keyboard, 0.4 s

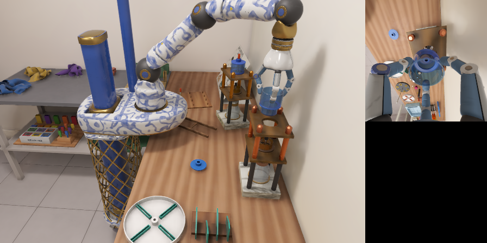R 290 364 748, -1 100 -2, 71 -1 -70, 64, tips 0 -40 146, 35 20 147, -35 20 146. Base. Camera 762, -1 53 85, 100 1 0

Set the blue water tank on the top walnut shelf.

> d9 f8 q1 x15
